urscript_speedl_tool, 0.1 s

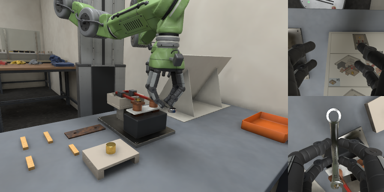R 64 138 486, 1 100 0, -97 1 -23, 8, tips 19 -13 146, 18 10 146, -18 10 146, -18 -14 146. L 78 102 815, -1 100 0, 78 0 63, 71, tips 18 44 147, 18 -43 146, -18 -44 147, -18 44 146. Base. Camera 271, 1 25 97, 100 -5 0

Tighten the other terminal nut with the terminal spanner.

speedl(in_tool([0.005, -0.034, 0.000, -0.03, -0.01, -0.25]), a=5) # right
rq_move(255) # right
set_thumb([0.000, 0.000, 0.000]) # right
set_index([0.000, 0.000, 0.000]) # right
set_middle([0.000, 0.000, 0.000]) # right
set_ring([0.005, 0.010, -0.010]) # right
speedl(in_tool([0.001, -0.005, -0.001, 0.00, 0.00, 0.00]), a=5) # left
rq_move(109) # left
set_thumb([0.000, 0.000, 0.000]) # left
set_index([0.000, 0.000, 0.000]) # left
set_middle([0.000, 0.000, 0.000]) # left
set_ring([0.000, 0.000, 0.000]) # left
set_base([-0.001, -0.002, -0.01])
